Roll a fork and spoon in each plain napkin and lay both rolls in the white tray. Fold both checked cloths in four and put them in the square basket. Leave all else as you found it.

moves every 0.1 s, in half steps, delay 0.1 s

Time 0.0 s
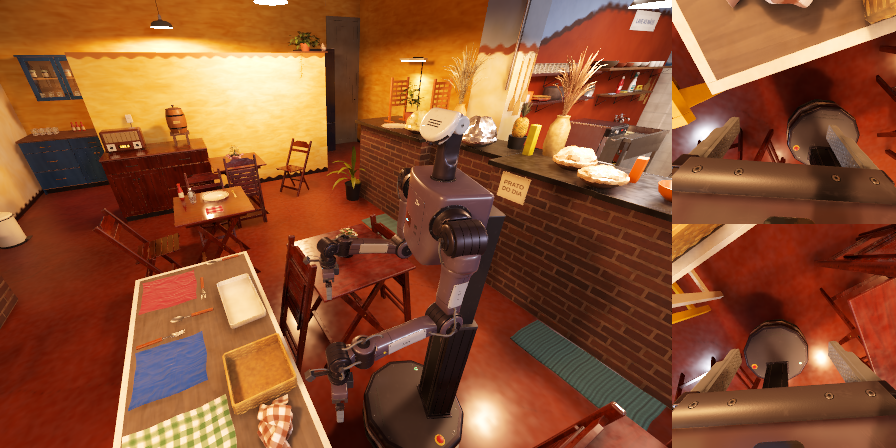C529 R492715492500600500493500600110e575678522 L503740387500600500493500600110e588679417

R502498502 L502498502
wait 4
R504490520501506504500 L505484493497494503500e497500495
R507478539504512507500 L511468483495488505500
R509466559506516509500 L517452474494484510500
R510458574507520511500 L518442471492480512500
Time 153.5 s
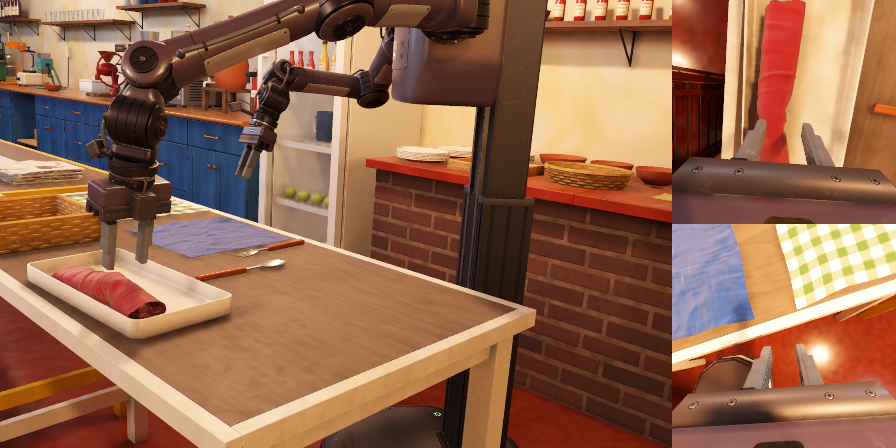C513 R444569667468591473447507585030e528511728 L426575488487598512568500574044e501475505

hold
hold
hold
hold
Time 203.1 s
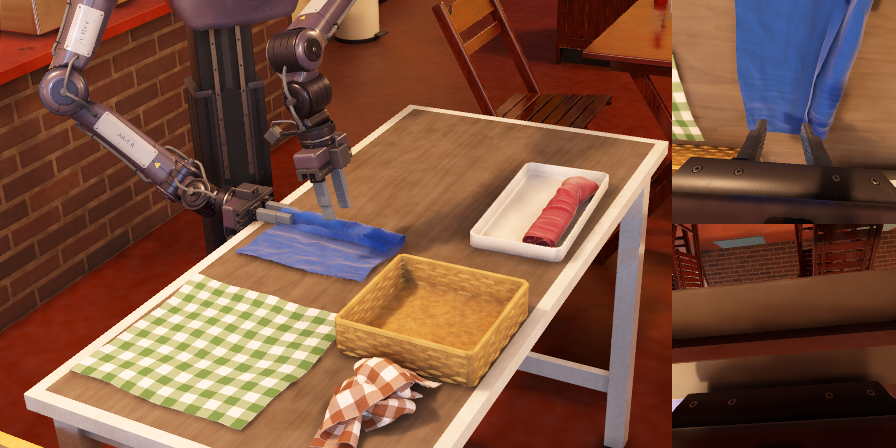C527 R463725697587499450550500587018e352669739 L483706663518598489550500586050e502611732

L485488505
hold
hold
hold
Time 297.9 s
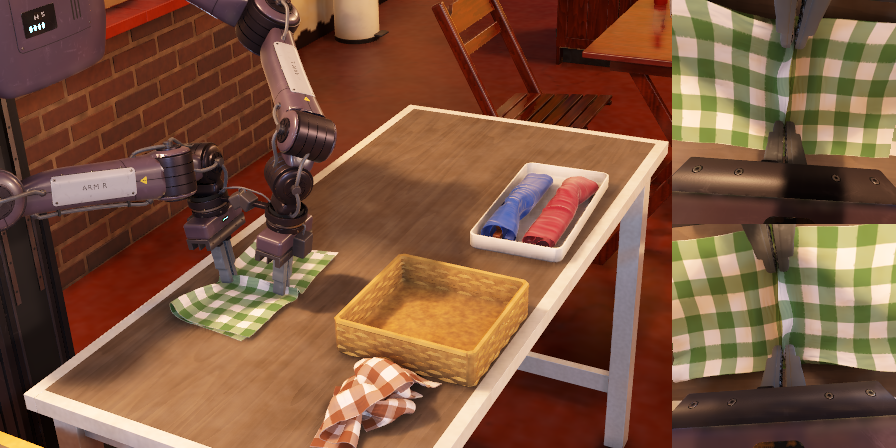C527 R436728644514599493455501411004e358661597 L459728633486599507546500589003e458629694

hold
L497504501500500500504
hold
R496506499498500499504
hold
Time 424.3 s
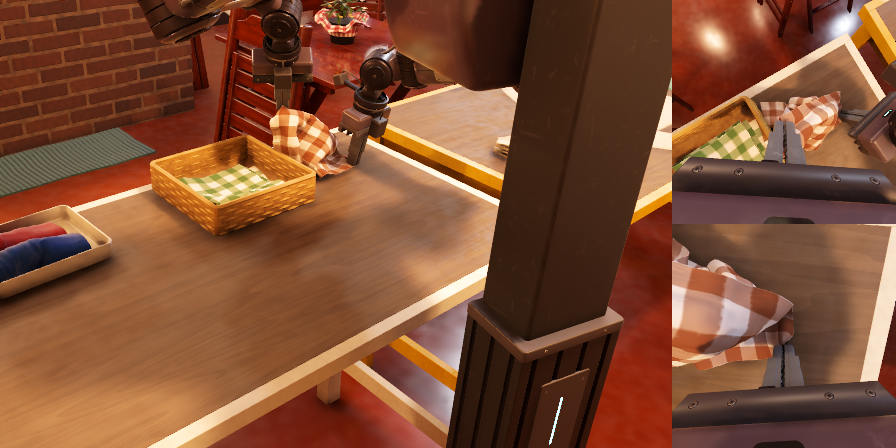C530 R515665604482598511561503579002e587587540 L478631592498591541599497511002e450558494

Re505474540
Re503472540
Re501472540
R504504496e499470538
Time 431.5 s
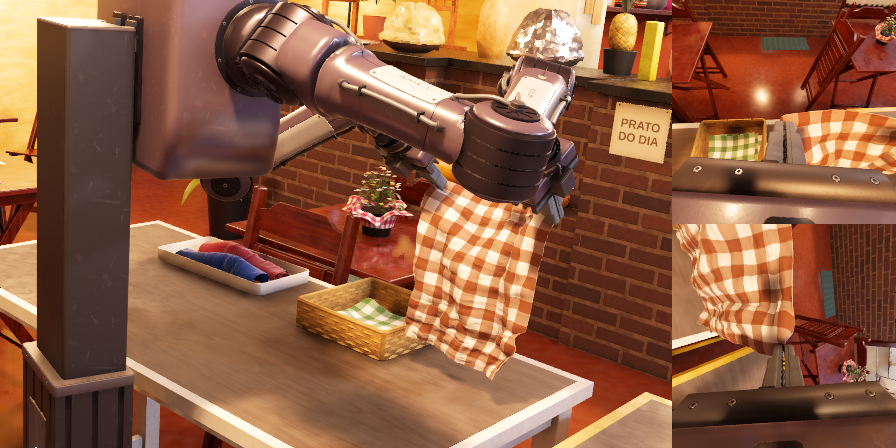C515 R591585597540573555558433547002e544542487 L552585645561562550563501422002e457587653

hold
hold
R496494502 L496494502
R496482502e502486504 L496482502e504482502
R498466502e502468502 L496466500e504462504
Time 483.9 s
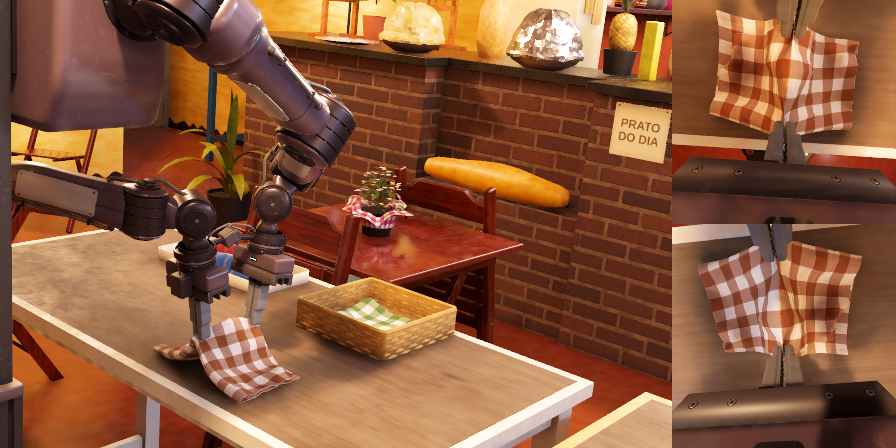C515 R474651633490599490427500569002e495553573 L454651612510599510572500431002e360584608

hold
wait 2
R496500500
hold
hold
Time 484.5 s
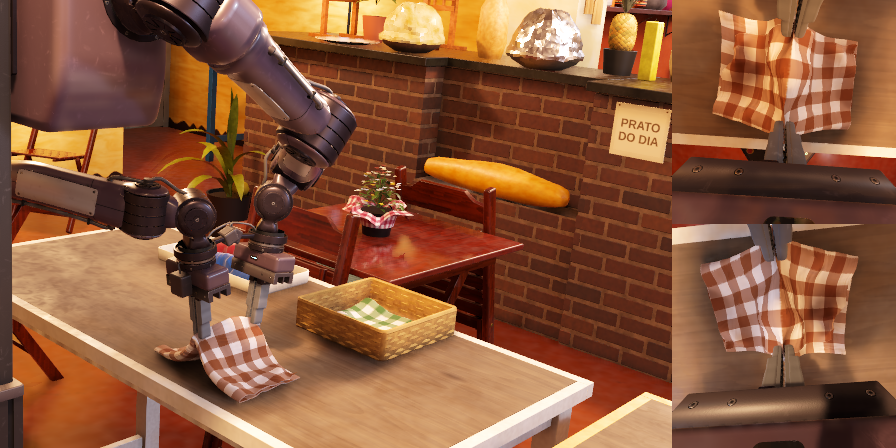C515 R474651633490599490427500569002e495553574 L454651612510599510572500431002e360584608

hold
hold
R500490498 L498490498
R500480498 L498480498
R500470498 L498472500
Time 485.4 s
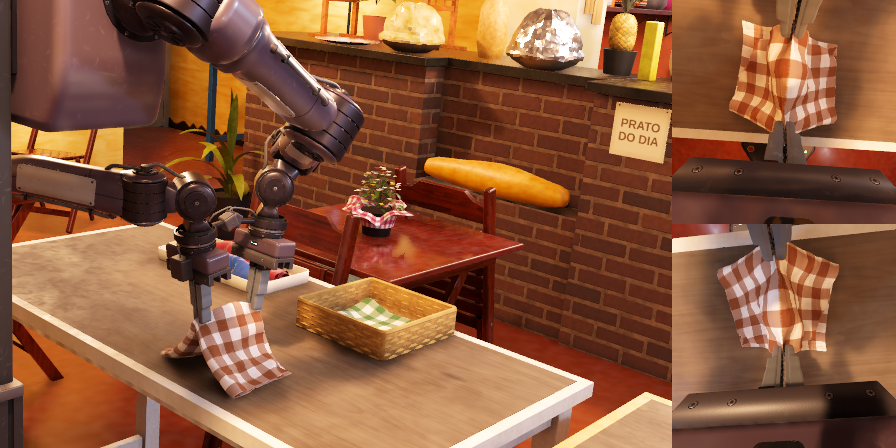C515 R474643633490599490427500569002e498551573 L454643612510599510572499431002e360583612

R500464498e515470510 L500462498
R500462498e515468510 L500462498
R498462498e515466510 L500464500
R498462498e513466510 L498464498
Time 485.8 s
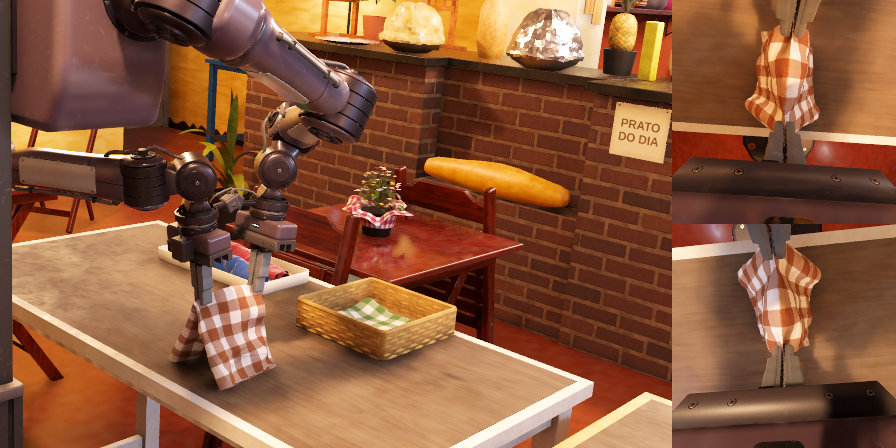C515 R474635633490599490427500569002e503544574 L454635612510599510572499431002e361583617

R498464498e513464510 L498464498
R498472496e509472509 L498472498
R498480498e505482505 L498482498
L500490498
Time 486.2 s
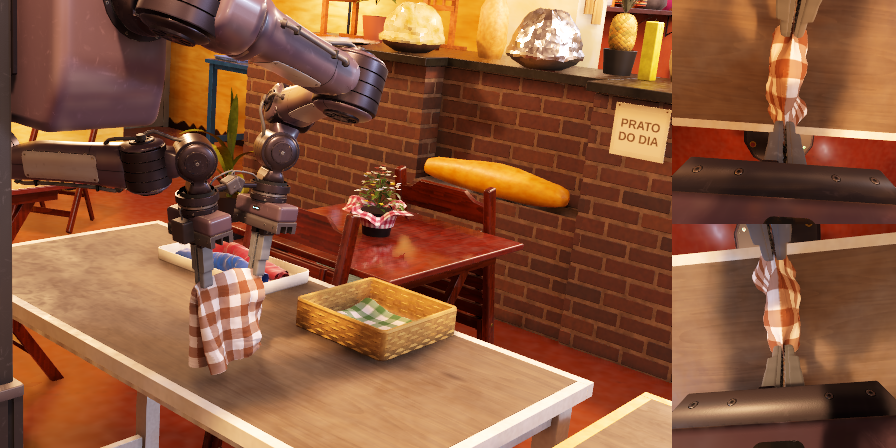C515 R474629633490599490427500569002e506537575 L454628612510599510572499431002e361582620

R500496498 L500496498
hold
hold
hold
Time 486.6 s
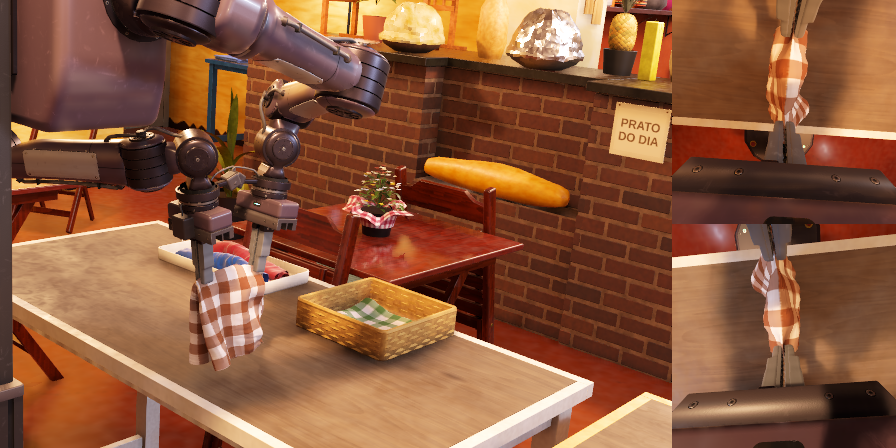C515 R474627633490599490427500569002e506536575 L454627612510599510572500431002e362582621

hold
hold
hold
hold
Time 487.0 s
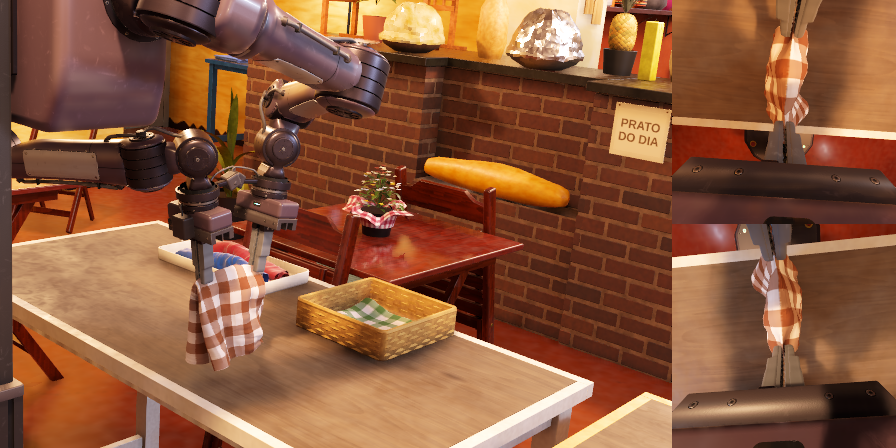C515 R474627633490599490427500569002e506536575 L454627612510599510572500431002e362582621

hold
hold
hold
hold
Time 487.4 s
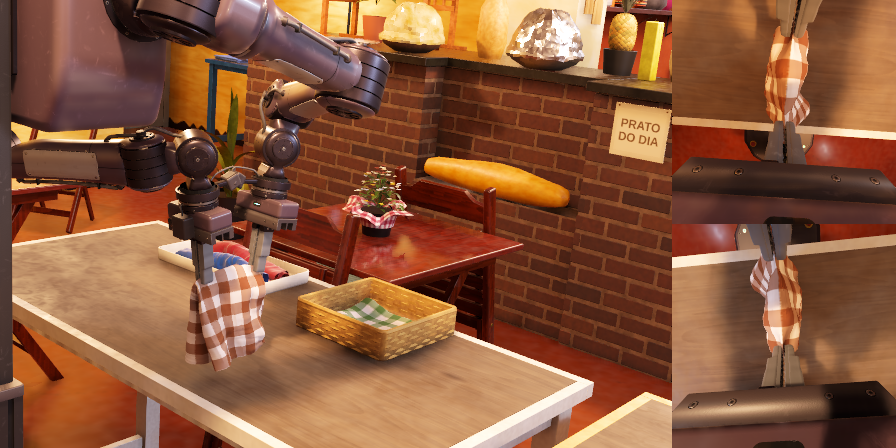C515 R474627633490599490427500569002e506536575 L454627612510599510572500431002e362582621

hold
hold
hold
hold
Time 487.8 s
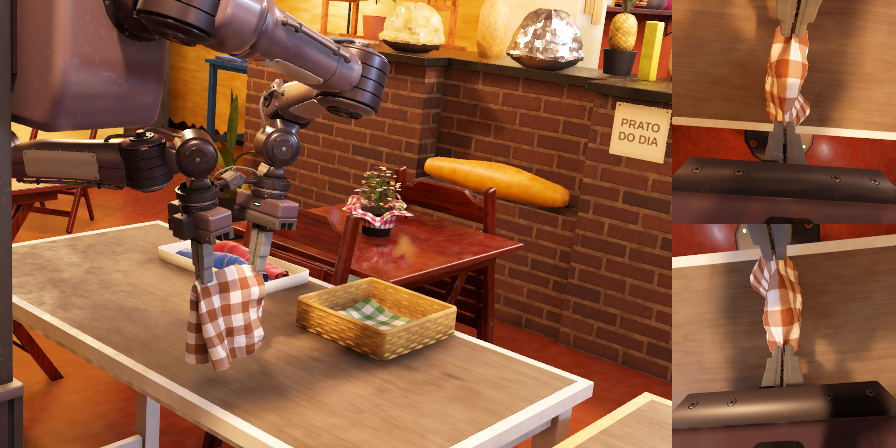C515 R474627633490599490427500569002e506536575 L454627612510599510572500431002e362582621

hold
hold
hold
hold
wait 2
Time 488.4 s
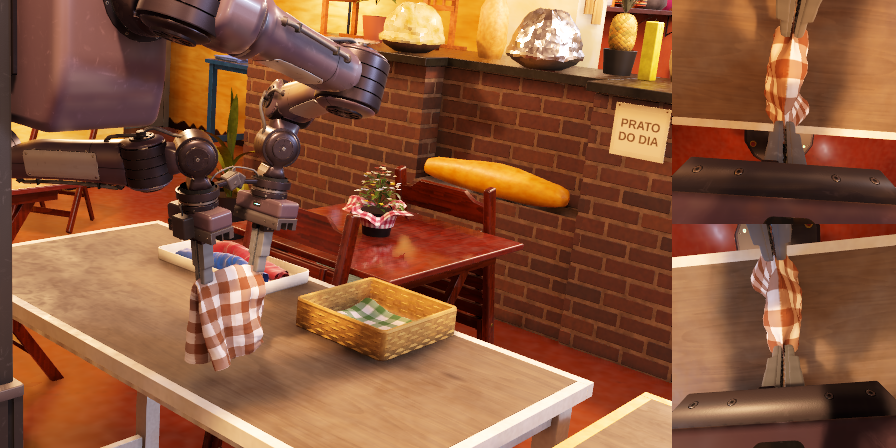C515 R474627633490599490427500569002e506536575 L454627612510599510572500431002e362582621

hold
Le499502492
Le497502488
R500498498500504500500 L500498502502504502500
R506496501502512500500e506494497 L499496510504510502500
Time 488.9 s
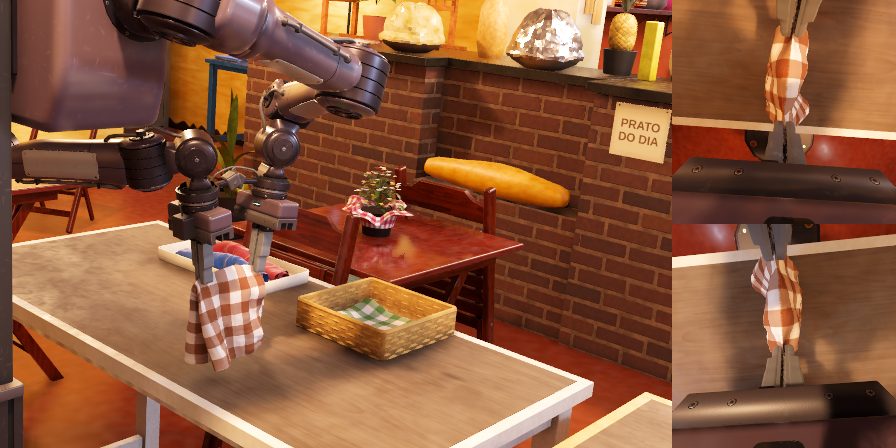C515 R474627633490599490427500569002e506536575 L454627612510599510572500431002e361583620

R512494503506520503500e515488490 L500494520505518505500
R517492506507526507500e523490478 L503492527507526507500
R519492506509528507500 L504492531509530507500
R519492506509530507500 L502494530509530505500
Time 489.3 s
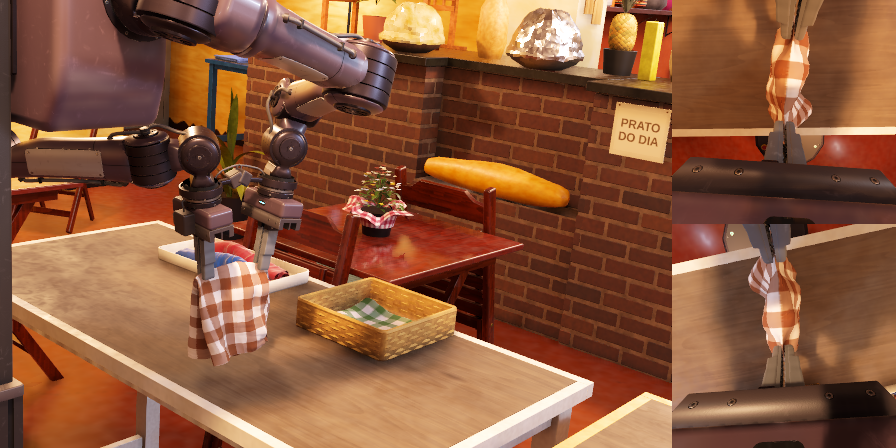C515 R476626634487599495438496578002e510534573 L455626617508599513562505422002e362582621

R519492506509530505500 L502492532509530505500
R517492506509530505500 L502492532509530505500
R515492506509530505500 L504492535509530505500
R515492506512532503500 L504492533512530503500e502498500
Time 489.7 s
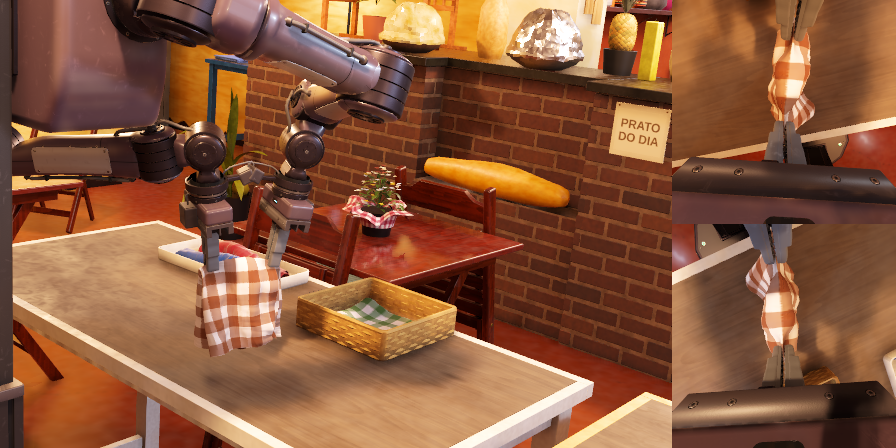C515 R480625636483598504454488588002e514536565 L456624623507598517545512412002e363582623

R513492506512532503500 L506492533512530503500
R513492506510530503500 L506492533510530503500
R513492506510530503500 L508490535510530501500
R516492504510530501500 L510490533510532501500
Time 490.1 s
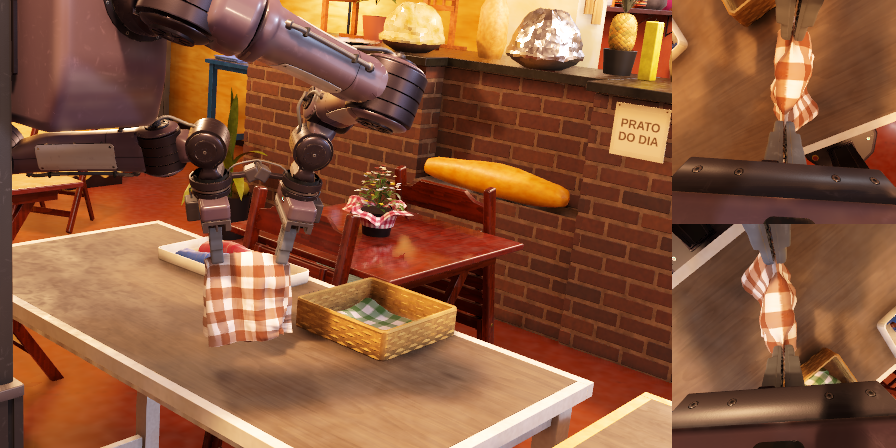C515 R484623638482597518480479596002e518537557 L457623632509597524520521404002e362582624

R516488504508530499500e505514472 L514488534508532501500
R516486504506532501500 L516488534506532499500
R516488502506532501500 L516488532506530499500
R514488502508532499500 L516486532508530499500
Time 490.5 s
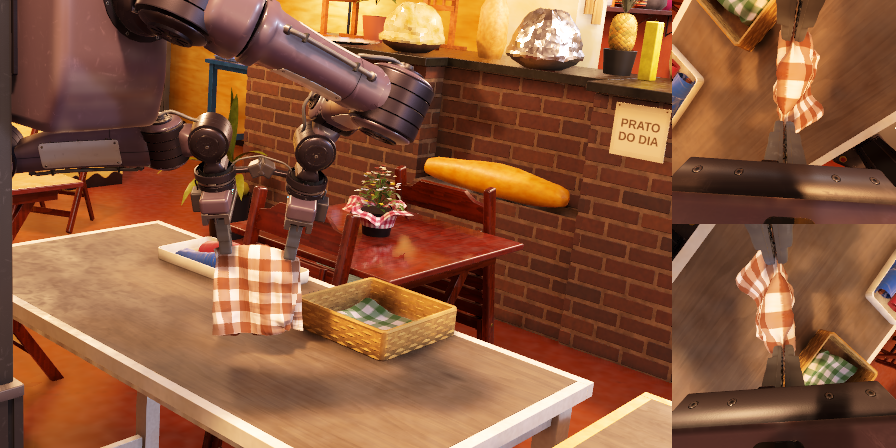C515 R488621639487595527503473596002e519540551 L461621640515595526497527404002e363582623

R514486504508532499500 L518486534508532499500
R514486504506532499500 L520488533506532499500
R511488505506532497500 L522488533506532499500
R509488505506530497500 L520488533506532497500
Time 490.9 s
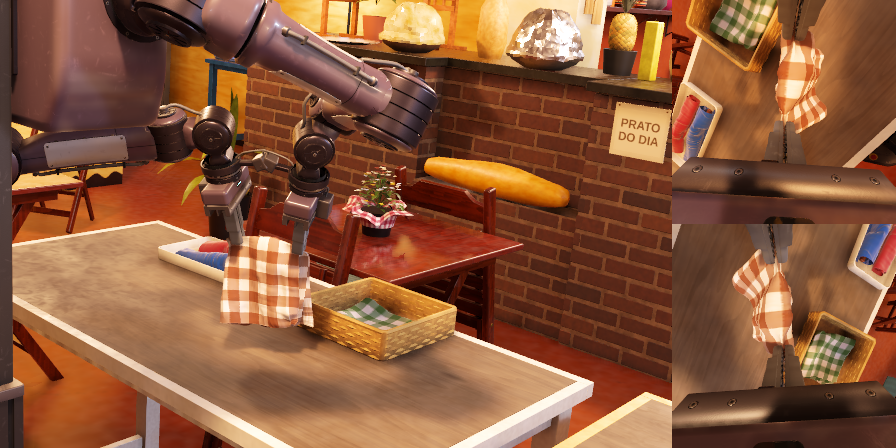C515 R492618640495594534526468591002e520541546 L465618647522594527474532409002e365583621

R509486505504530498500 L520486533506530497500
R509486505504532496500 L523486531506530497500
R507488505506532497500 L524486533506532497500
R507488505506532497500 L524488533504532496500
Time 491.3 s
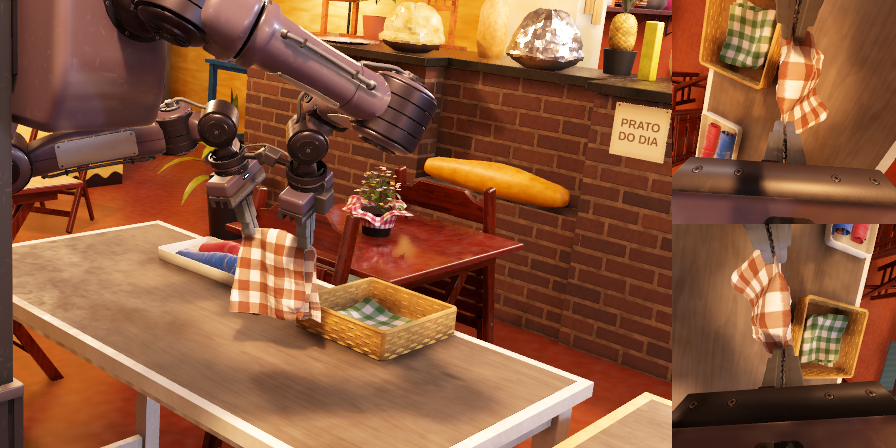C515 R495615641506592538546464581002e519542546 L471615655530592525454537419002e369584617

R507488505504528496500 L521488527504528496500
R504490502502520496500 L516490518504520496500
R502494500502512498500 L507494511502512498500
L502496502
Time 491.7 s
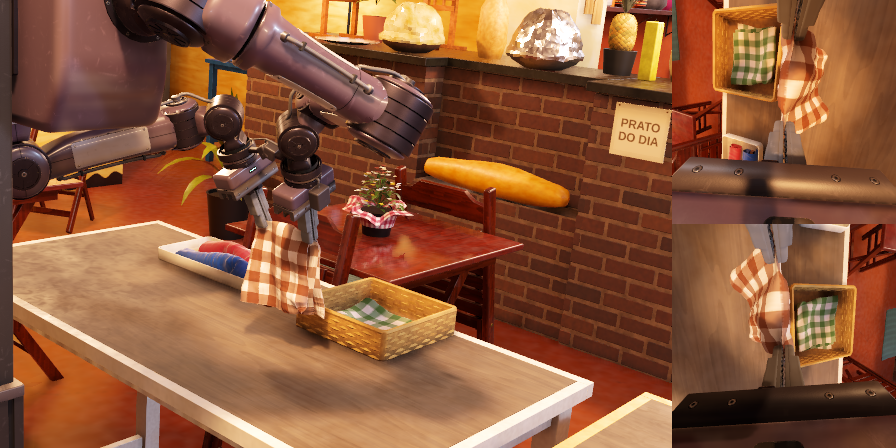C515 R496614642515591539560460569002e518544547 L475613660536591521440540431002e376584614

hold
hold
hold
R498498500
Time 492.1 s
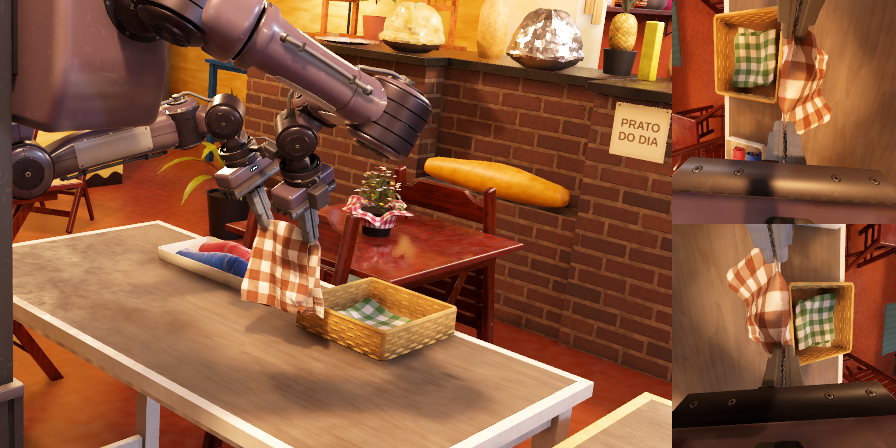C515 R497613642517590539562459567002e518544547 L476613661538590520438541433002e377584613

hold
hold
hold
hold
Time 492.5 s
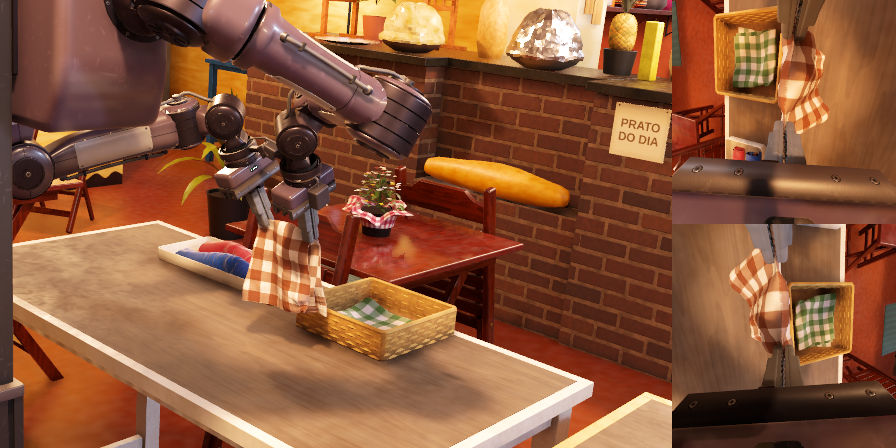C515 R497613643517590539562459567002e518544547 L476613661538590520438541433002e377584613

hold
hold
hold
hold
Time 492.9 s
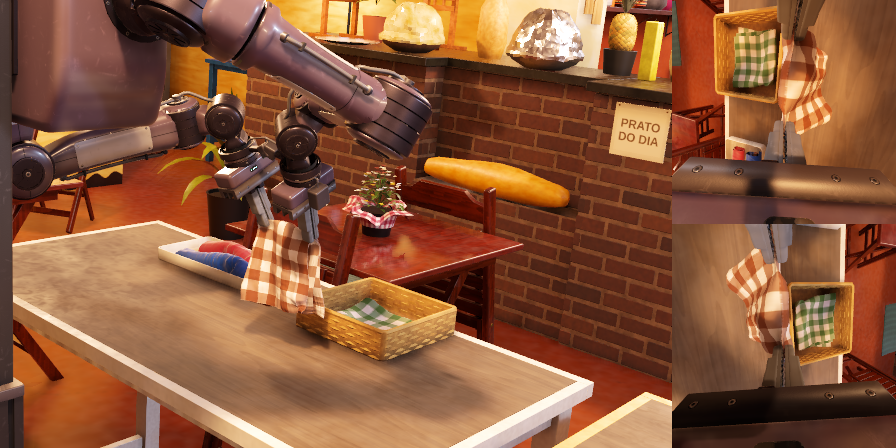C515 R497613643517590539562459567002e518544547 L476613661538590520438541433002e377584613

hold
hold
hold
hold
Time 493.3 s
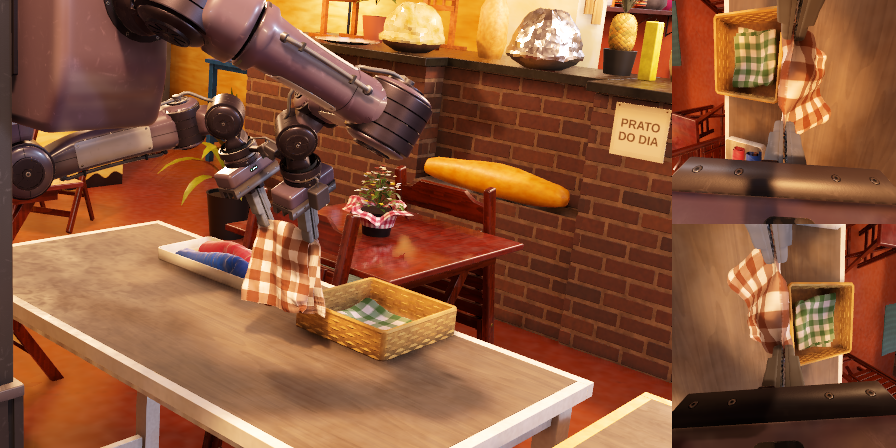C515 R497613643517590539562459567002e518544548 L476613661538590520438541433002e377584613

hold
hold
L498498500
hold
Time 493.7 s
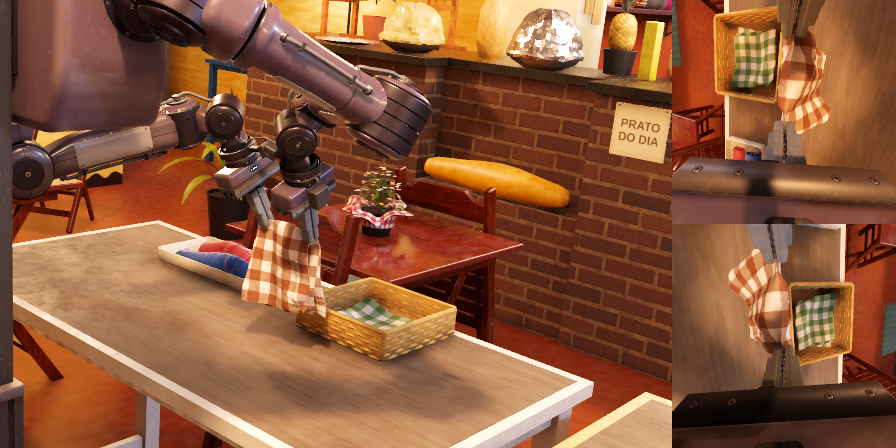C515 R497613643517590539562459567002e518544547 L476613661538590520438541433002e377584613

Le503500492
R498496498 L498496498
R495460495 L496458496
R493410495e510466519 L495410493
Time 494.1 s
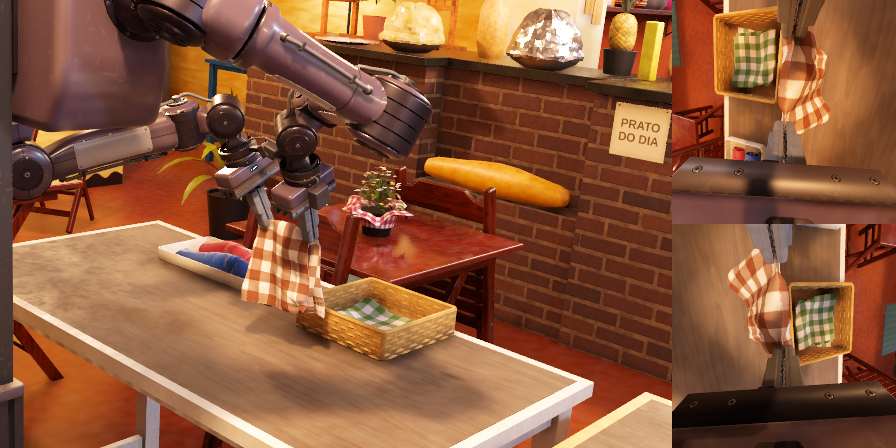C515 R497613642517590539562459567002e518544547 L476613661538591520438540433002e377584612

R491384493e513454530 L493386489e551494478
R489382493e512442534 L493384491e551492494
R491410495e517422528 L495412491
R499550506e506482503 L504550502
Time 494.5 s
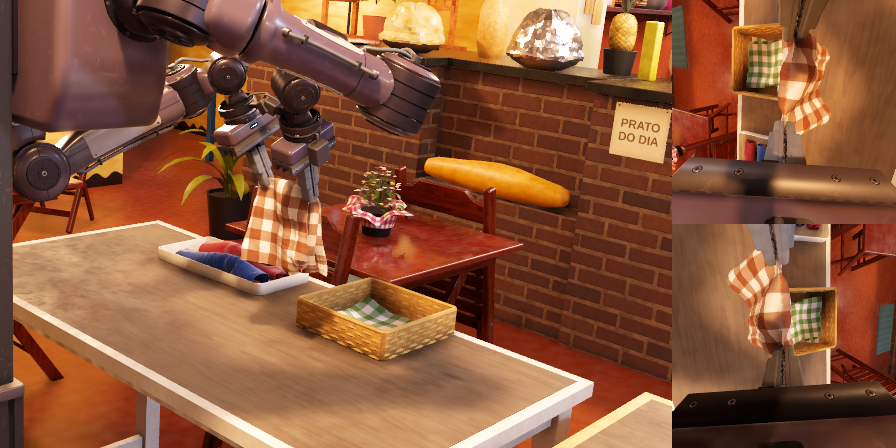C515 R495591641517590540562459567002e521535552 L475591660538590520438541433002e386583607

R509682513e486558482 L509682511
R507656507 L503658512
R504554498 L497560506
hold
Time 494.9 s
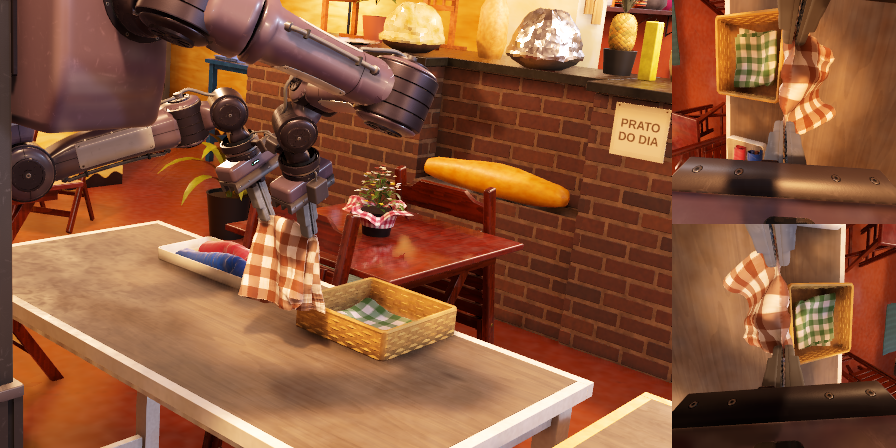C515 R496612643517591539562460567002e520538551 L477612662537591520438540433002e378584611

hold
hold
R500500500
hold
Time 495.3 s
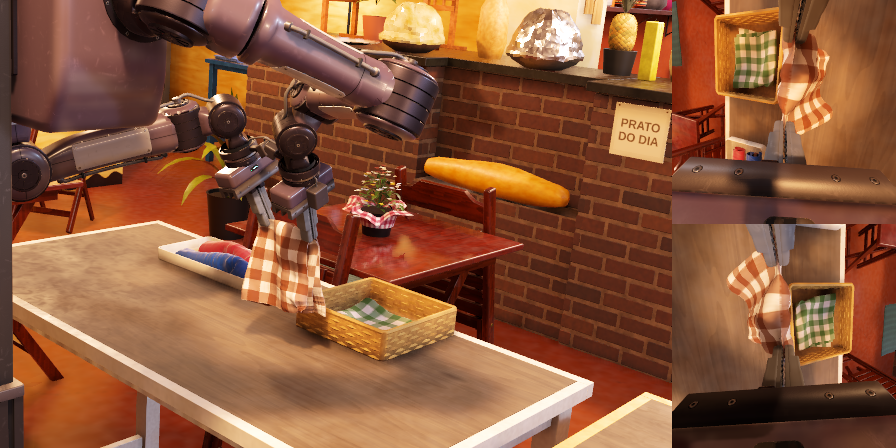C515 R496613642517590539562459567002e520538550 L476613661538590520438541433002e377584611

L498500502
R498498502
hold
R498498500
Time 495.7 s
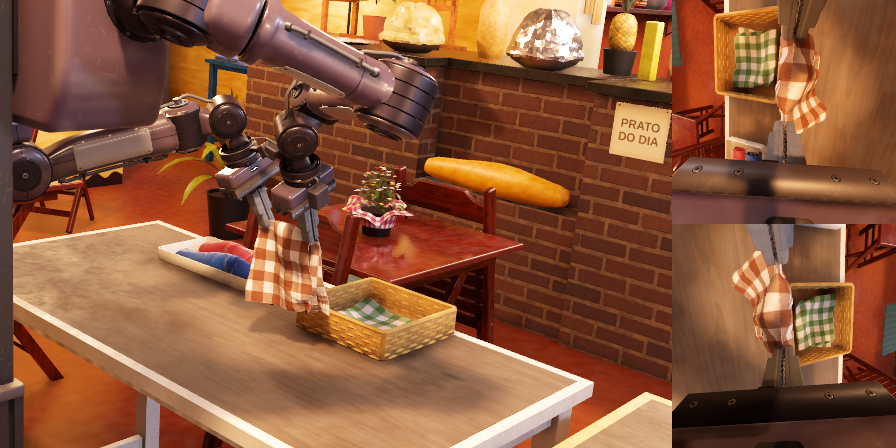C515 R497613643517590539562459567002e520538550 L476613661538591520438541433002e377584611

hold
hold
hold
hold
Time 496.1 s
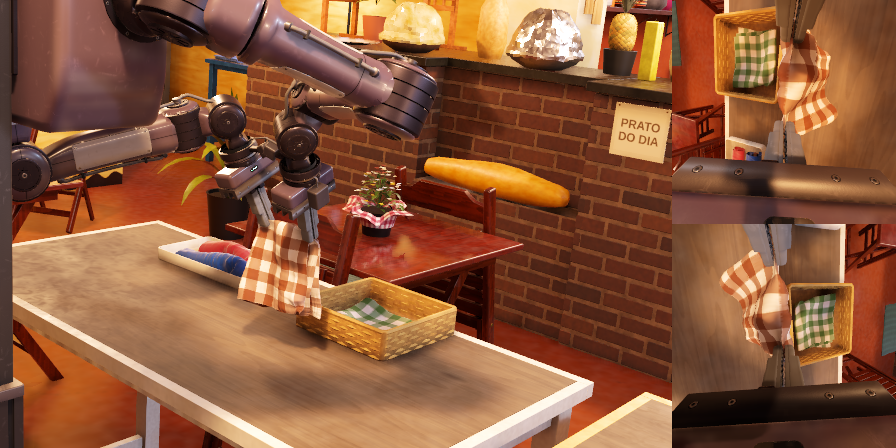C515 R496613643517590539562459567002e520538550 L476613661538590520438541433002e377584611

hold
hold
hold
hold
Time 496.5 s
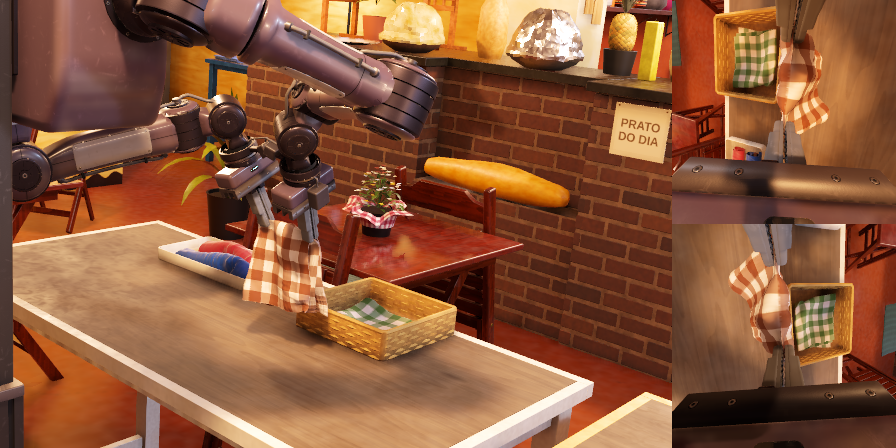C515 R497613643517590539562459567002e520538550 L476613661538590520438541433002e377584611

hold
hold
hold
hold
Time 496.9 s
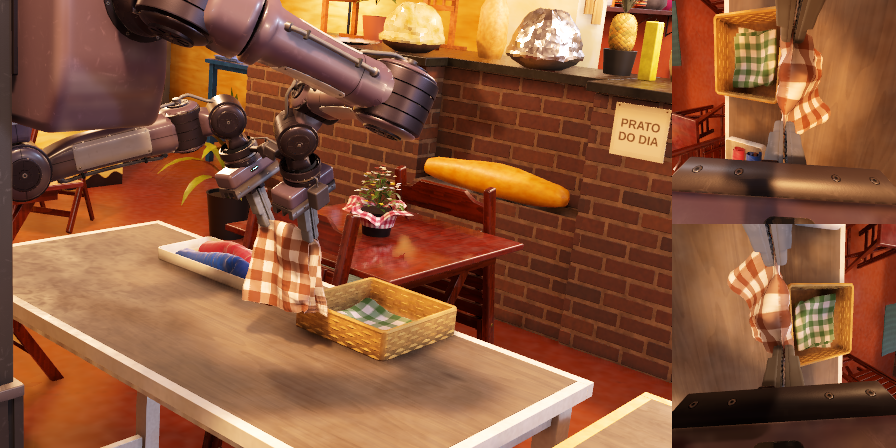C515 R497613643517590539562459567002e520538550 L476613661538590520438541433002e377584611

hold
hold
hold
hold
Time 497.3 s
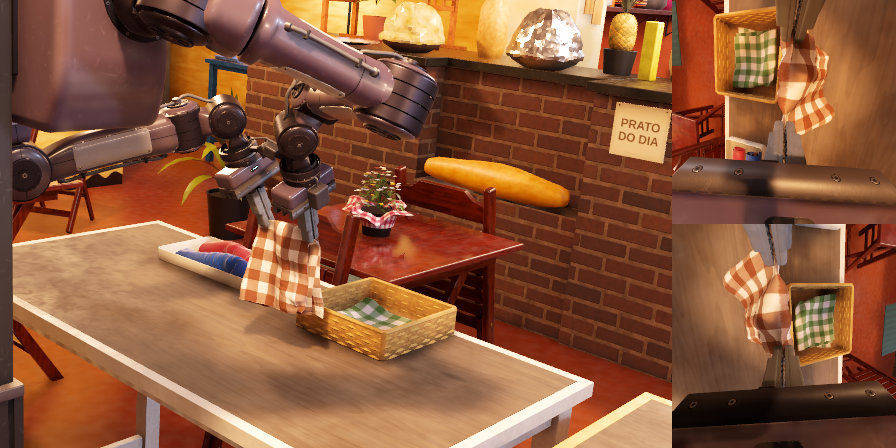C515 R497613643517590539562459567002e520538550 L476613661538590520438541433002e377584611

hold
hold
hold
hold
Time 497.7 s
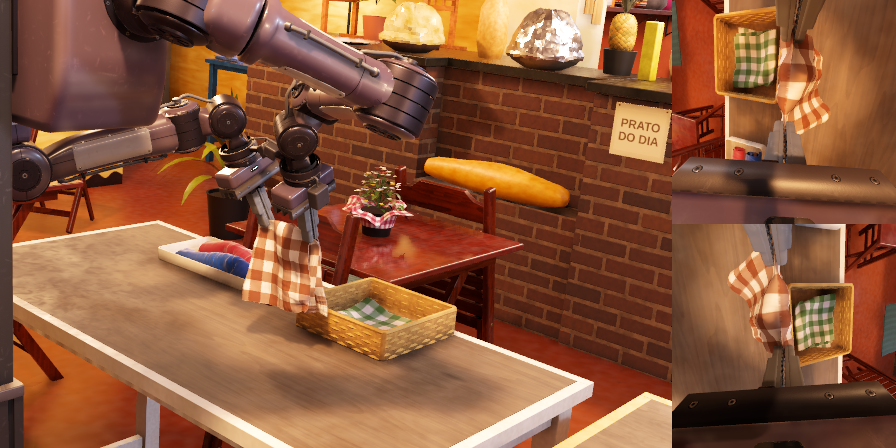C515 R497613643517590539562459567002e520538550 L476613661538590520438541433002e377584611

hold
hold
hold
hold
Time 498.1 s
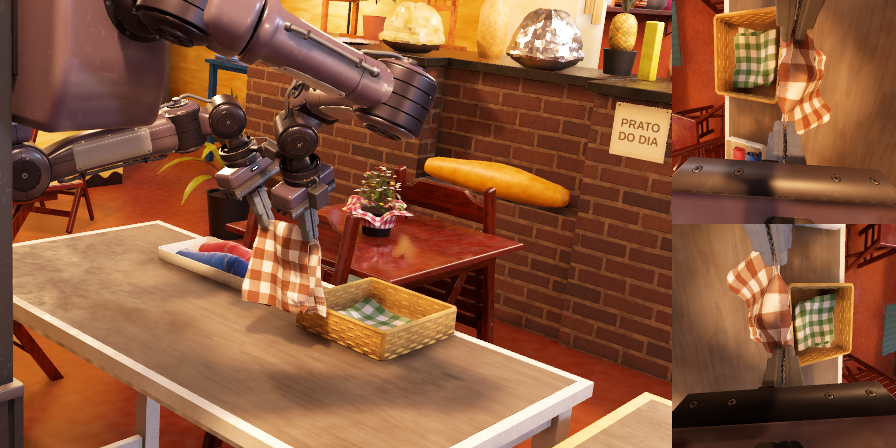C515 R497613643517590539562459567002e520538550 L476613661538590520438541433002e377584611

hold
hold
hold
hold
